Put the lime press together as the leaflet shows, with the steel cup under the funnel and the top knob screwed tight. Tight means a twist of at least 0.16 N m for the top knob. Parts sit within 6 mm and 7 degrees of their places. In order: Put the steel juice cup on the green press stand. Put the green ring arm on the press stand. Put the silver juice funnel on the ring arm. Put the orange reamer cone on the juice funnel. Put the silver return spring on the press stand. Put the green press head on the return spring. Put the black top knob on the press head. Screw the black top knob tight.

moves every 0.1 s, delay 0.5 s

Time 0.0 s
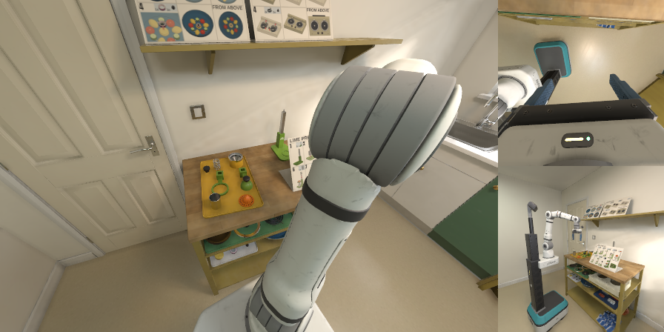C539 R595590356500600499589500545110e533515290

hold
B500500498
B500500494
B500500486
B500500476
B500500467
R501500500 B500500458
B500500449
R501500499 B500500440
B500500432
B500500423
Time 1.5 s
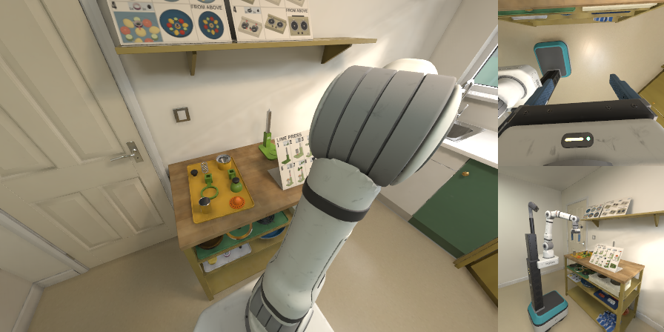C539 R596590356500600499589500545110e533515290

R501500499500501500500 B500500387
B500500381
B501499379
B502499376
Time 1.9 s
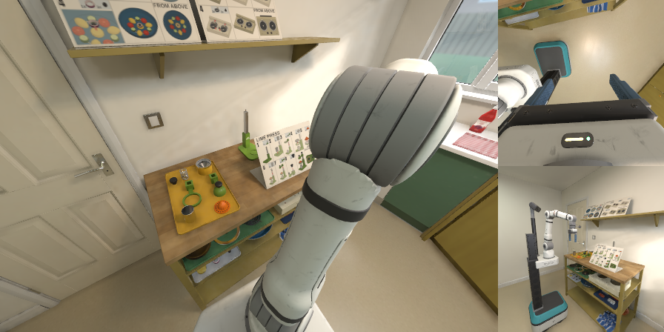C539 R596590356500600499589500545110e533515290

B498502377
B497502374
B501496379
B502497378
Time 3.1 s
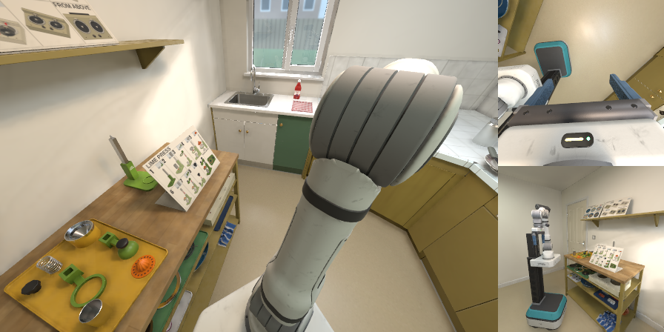C539 R596588357500600500590499545110e534515293

B499504411
B502500418
B501502422
R500502502 B499506429
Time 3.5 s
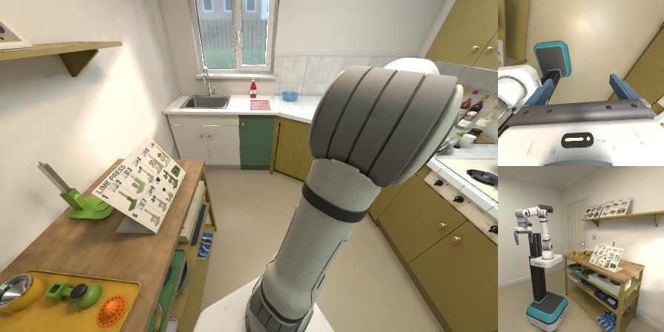C539 R596588356501600500590499545110e534515292

R496495491 B501504432
B502501439
B500504447
R498499497500499500500 B500505453
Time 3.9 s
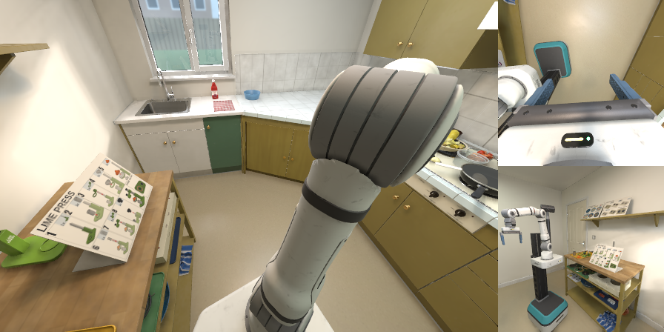C539 R596589356500600500590500545110e533515290

R498497495 B501503461
B501503468
B499505477
R498497496 B501504485
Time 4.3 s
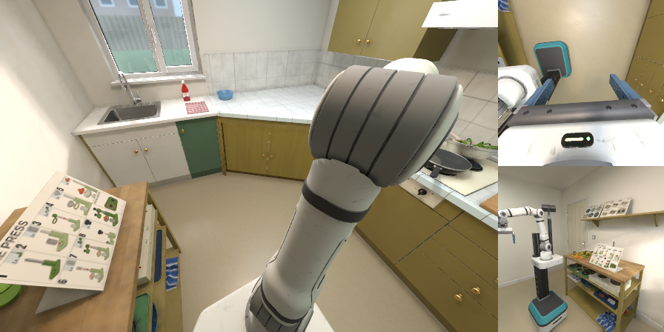C539 R596590356500600499589501545110e532515289

B505504491
B512504493
B520504493
R499500500 B527504493
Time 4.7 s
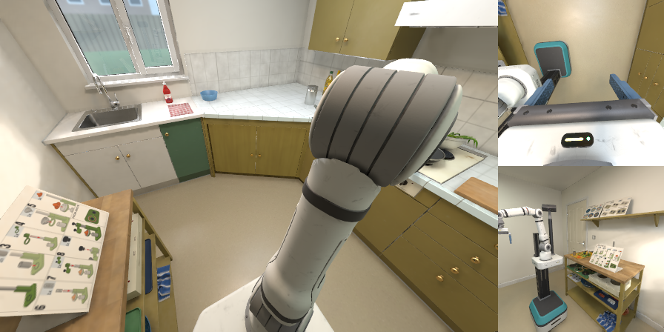C539 R596591356500600499589501545110e533515288

B534503492
B540503490
B545502489
B550502489
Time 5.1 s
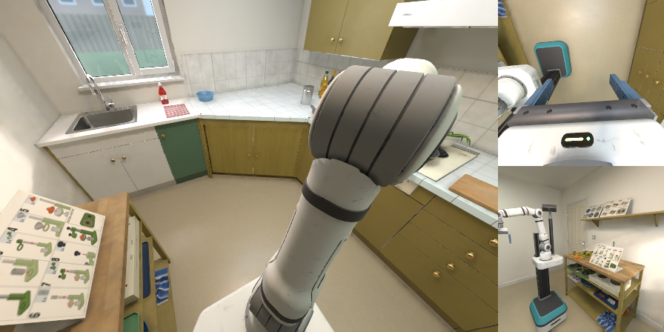C539 R595590356500600499589501545110e533515290

B553501488
B556501488
B557500488
B557500487
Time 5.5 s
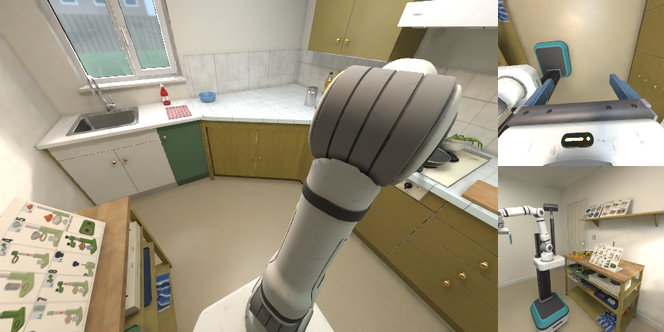C539 R595590356500600499589501545110e533515290

B555499487
B553499487
B550498486
B545498486
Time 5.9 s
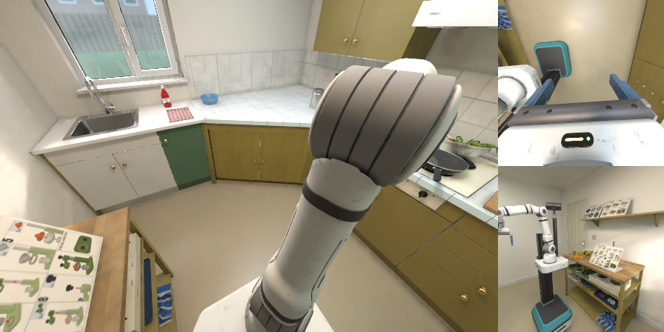C539 R595590356500600499589501545110e533515290

B539497487
B533497490
B527497492
B519497494
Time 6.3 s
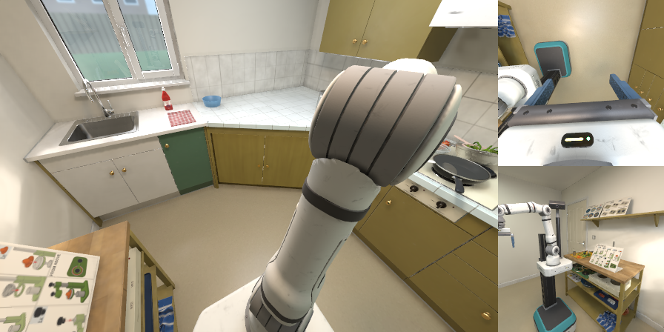C539 R595590356500600499589501545110e533515290

B511496496
B504496499
B501496504
B501496512
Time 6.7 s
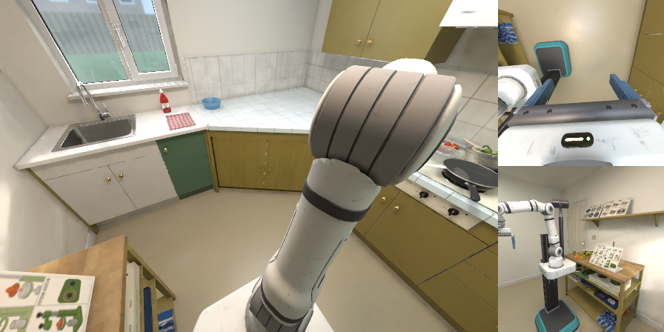C539 R595590356500600499589501545110e532515291

B503496522
R499500501 B503496534
B504496545
B505496554
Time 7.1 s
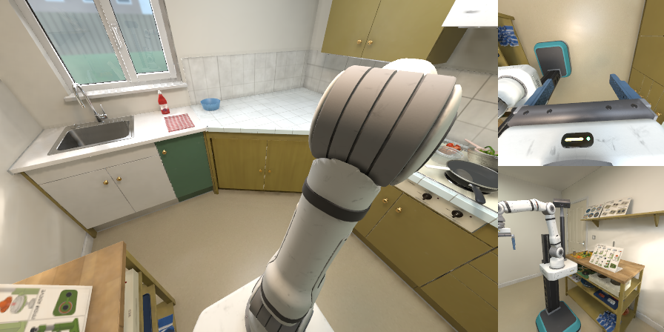C539 R595590356500600499589501545110e533515290

B506497564
B507496574
R500500500 B508496582
R499500501 B509497592
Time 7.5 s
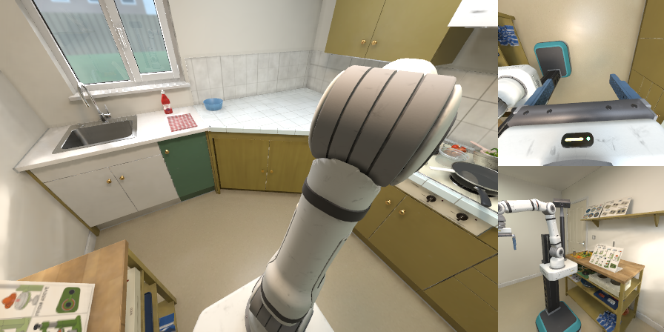C539 R595590356500600499589501545110e533515290

B509496602
B509496608
B511497614
R500500500500499500500 B512498622
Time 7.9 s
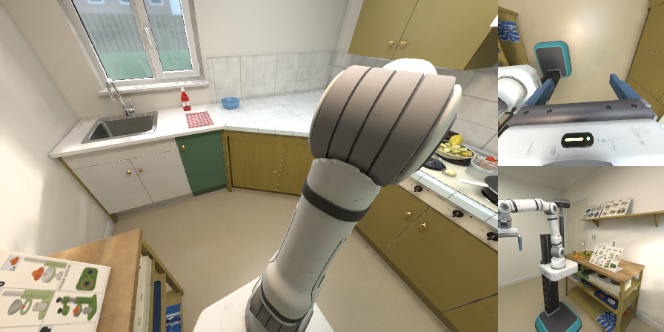C539 R595590356500600499589501545110e533515290

B511496627
R501500500 B510496630
B513500628
B514501629
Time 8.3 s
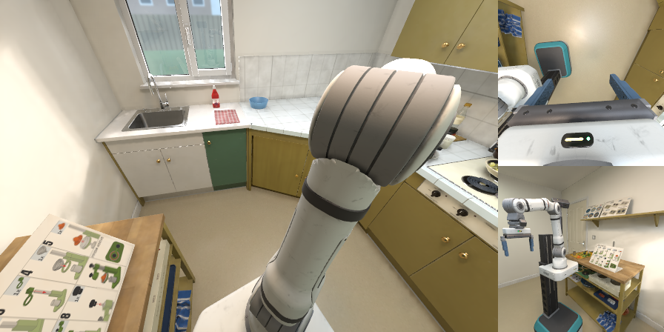C539 R595590357500600499589501545110e533515290

B511497629
B512499630
B515504625
B512499621
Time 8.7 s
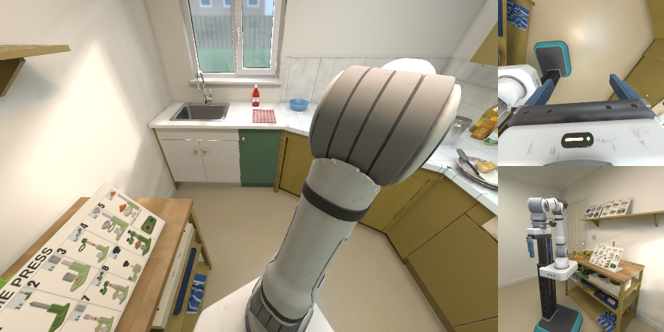C539 R595590357500600499589501546110e531515290

B510496617
B513503608
B513504608
B511498602
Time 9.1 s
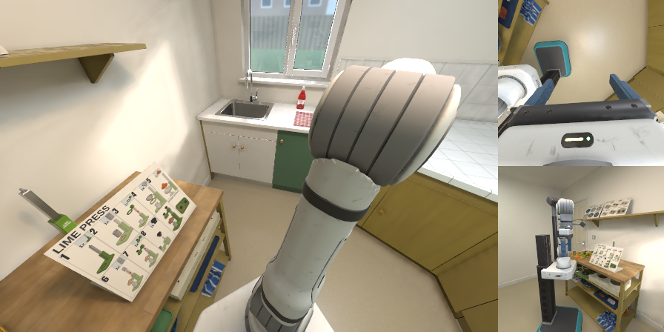C539 R594591357499600499589502546110e529515291

B512500602
B513505595
B510501590
R503500498 B508500585
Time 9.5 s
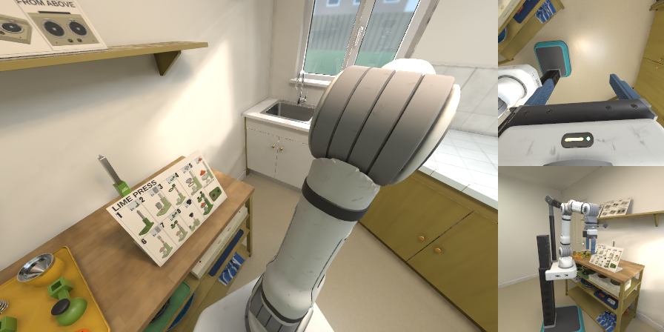C539 R594591357499600499589501546110e530515290

B510504574
B509505569
B506502562
R509501497 B506503555
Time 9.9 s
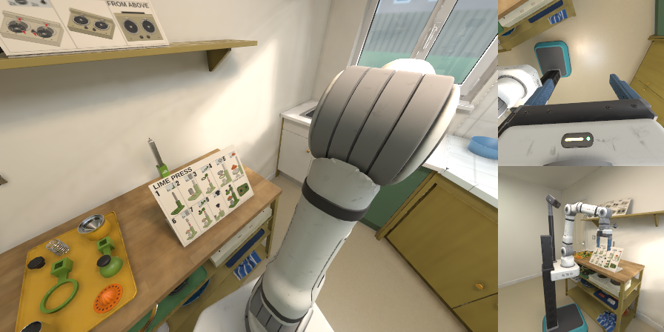C539 R594591357499600499589501546110e530515291

R503501499500501500500 B506506545
B504504537
B503503530
R506501498 B502504522
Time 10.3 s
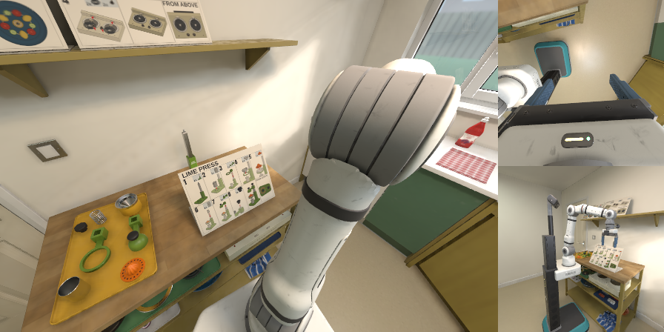C539 R595590357500600499589501546110e533515290

R498499500
R499499500
hold
hold
